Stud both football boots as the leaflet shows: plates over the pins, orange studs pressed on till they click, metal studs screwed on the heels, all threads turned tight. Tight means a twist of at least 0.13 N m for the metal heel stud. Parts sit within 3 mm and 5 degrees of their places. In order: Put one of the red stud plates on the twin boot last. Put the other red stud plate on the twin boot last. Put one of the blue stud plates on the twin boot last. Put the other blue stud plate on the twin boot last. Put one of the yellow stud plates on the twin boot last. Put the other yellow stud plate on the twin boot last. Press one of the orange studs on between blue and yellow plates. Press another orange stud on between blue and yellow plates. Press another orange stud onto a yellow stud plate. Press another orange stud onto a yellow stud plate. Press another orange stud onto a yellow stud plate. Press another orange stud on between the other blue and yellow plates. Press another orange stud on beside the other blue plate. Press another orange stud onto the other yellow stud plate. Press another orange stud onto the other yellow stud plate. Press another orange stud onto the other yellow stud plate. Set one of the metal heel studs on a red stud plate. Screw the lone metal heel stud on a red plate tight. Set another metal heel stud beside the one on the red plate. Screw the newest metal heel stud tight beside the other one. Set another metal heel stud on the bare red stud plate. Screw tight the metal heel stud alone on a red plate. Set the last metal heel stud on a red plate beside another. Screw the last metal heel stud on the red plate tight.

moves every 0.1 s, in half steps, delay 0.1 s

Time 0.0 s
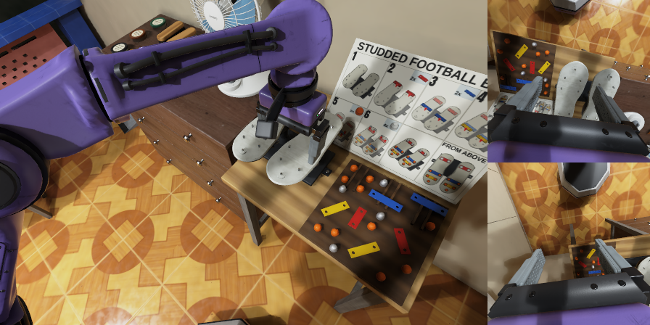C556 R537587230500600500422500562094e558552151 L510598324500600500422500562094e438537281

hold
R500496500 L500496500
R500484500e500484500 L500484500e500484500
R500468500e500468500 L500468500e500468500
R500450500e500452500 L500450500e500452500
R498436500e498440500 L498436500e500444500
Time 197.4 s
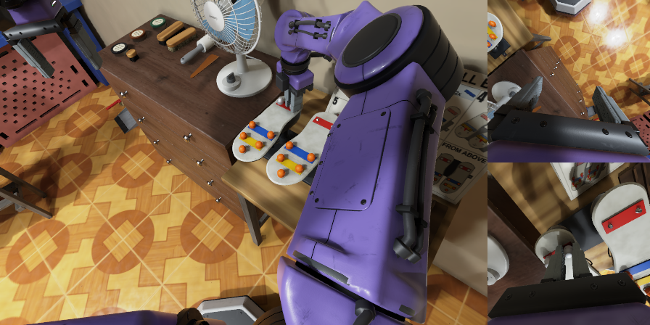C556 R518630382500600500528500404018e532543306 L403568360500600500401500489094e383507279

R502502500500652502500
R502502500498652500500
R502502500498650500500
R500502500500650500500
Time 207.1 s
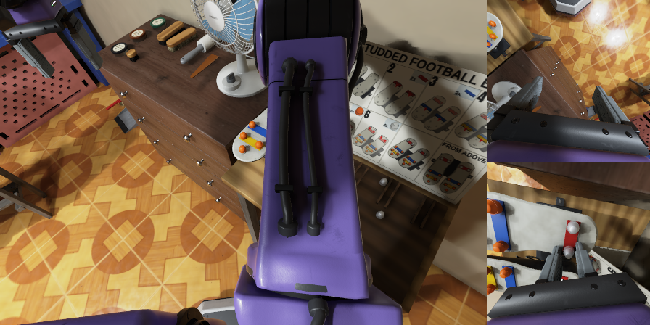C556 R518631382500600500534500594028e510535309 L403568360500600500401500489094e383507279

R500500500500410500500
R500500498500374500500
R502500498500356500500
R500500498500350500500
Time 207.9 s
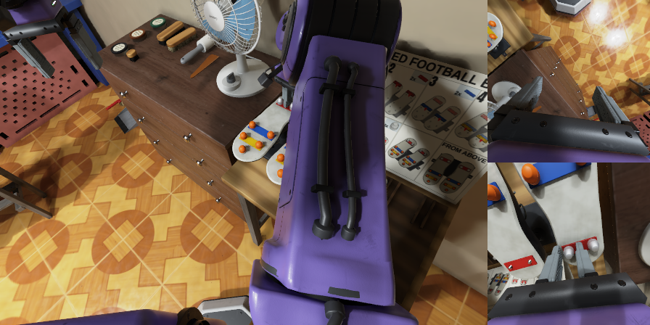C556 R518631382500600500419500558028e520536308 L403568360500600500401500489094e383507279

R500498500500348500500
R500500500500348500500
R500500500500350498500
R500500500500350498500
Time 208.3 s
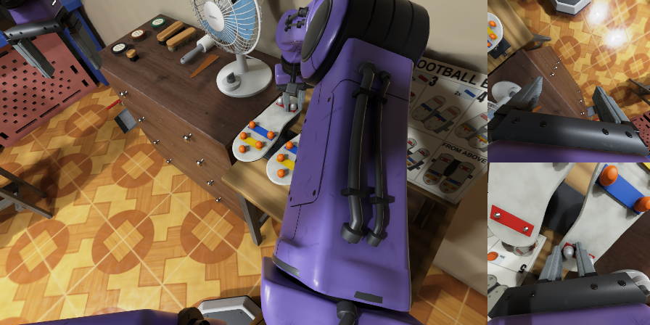C556 R518631382500600500402500479028e524538307 L404568360500600500401500489094e383507279

R500500500500350498500e531518494
R500500500500350500500
R500500500500350500500
R502500500500350500500
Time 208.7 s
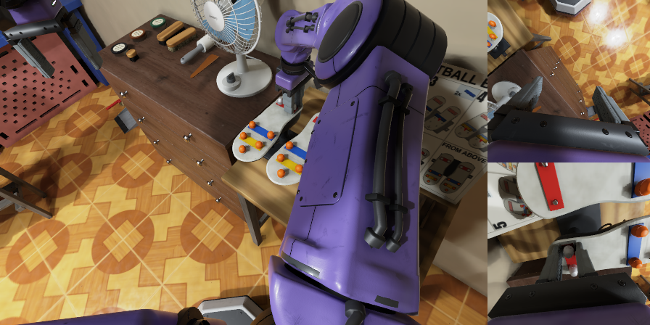C556 R518631382500600500449500414028e529541307 L403568360500600500401500489094e383507279

R500498500500348500500
R500500500500348500500
R500498500500348500500
R500500500500350500500e523522492
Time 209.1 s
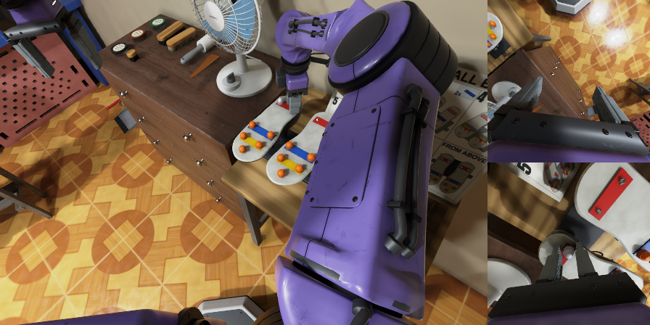C556 R518631382500600500529500404028e532544306 L404568360500600500401500489094e383507279

R500500500500350500500
R500500500502350500500
R500500500502356500500
R500500500502394500500
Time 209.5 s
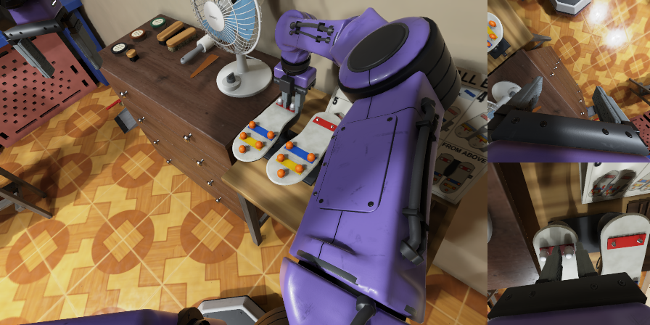C556 R518631382500600500590500456028e535547305 L404568360500600500401500489094e383507279

hold
hold
R500498500500492500472
hold
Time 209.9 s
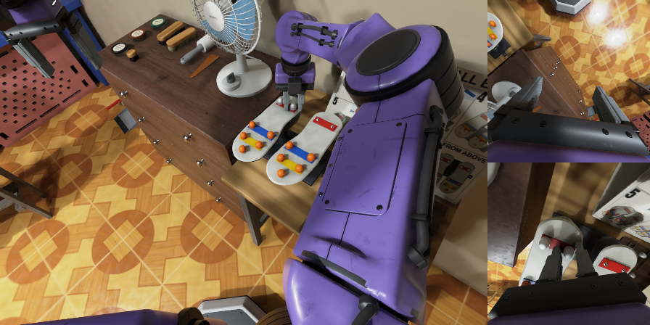C556 R518631382500600500600500490028e536548305 L404568360500600500401500489094e383507279

R500500500500500500500
hold
R500500500500508500500
R500500500500546500500
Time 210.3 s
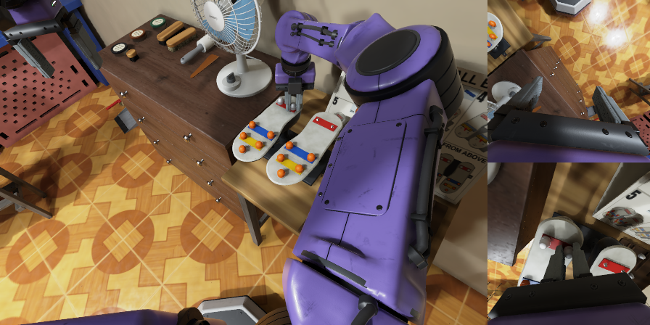C556 R518631382500600500600500491018e536548305 L403568360500600500401500489094e383507279

R500500500500590500500e494492502
R500500500500626500500
R500500500500644500500
R500500500500650500500
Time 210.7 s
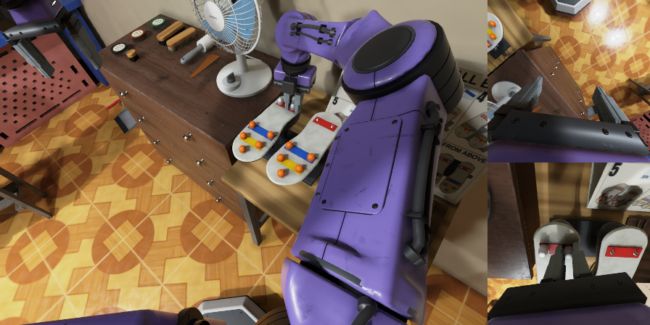C556 R518631382500600500579500439018e534546305 L404568360500600500401500489094e383507279

R500500500500652500500
R500500500500650500500e482482505
R500500500500650502500
R500500500500650502500
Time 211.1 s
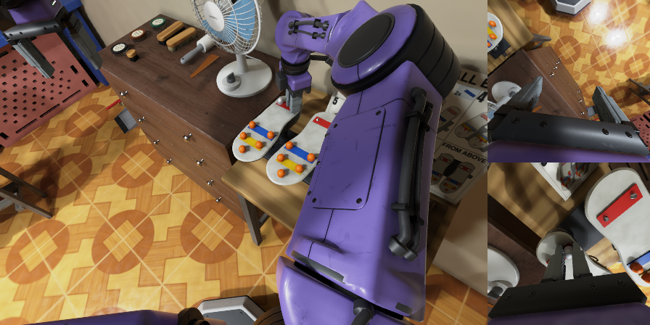C556 R518631382500600500519500402018e532544306 L404568360500600500401500489094e383507279

R500500500500652502500
R500500500500652500500
R500500500500652500500
R500500500500652500500e475486506
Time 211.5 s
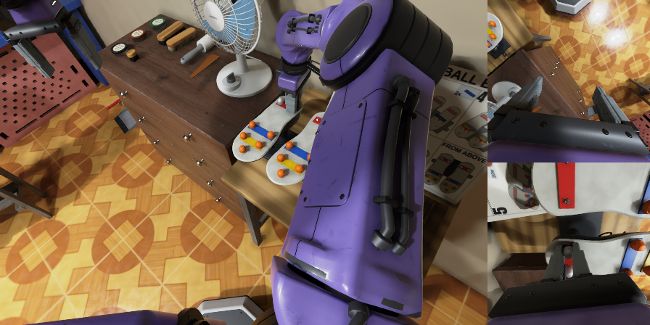C556 R518631382500600500432500426018e527540307 L404568360500600500401500489094e383507279

R500500500500652500500
R500500500500650500500
R500500500500650500500
R500500500500650502500
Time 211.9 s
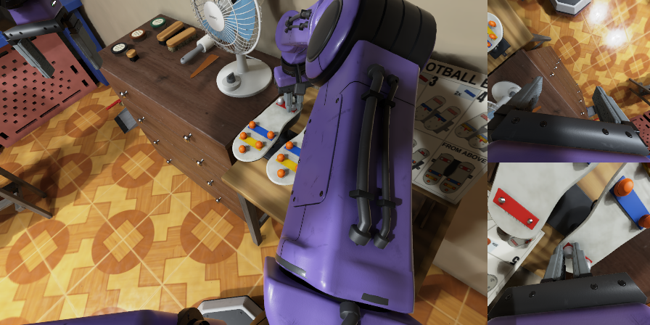C556 R518631382500600500400500500018e523538308 L404568360500600500401500489094e383507279

R500500500500652502500
R500500500500652502500
R500500500500652500500
R500500500500650500500
